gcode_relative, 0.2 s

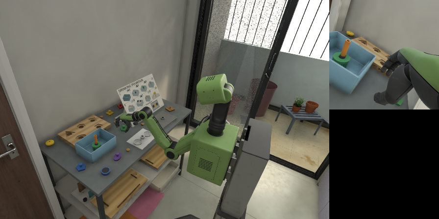R 640 -128 971, 29 8 -95, 96 -3 29, 50, tips 15 14 124, 24 79 125, 6 79 125, -10 41 66. Base. Camera -29 709 1791, 35 -77 -53, -89 -45 7

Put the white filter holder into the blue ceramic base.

G91 G1 X-28.8 Y-30.5 Z-13.9 A-3.1 B2.7 C-1.8 S50.0
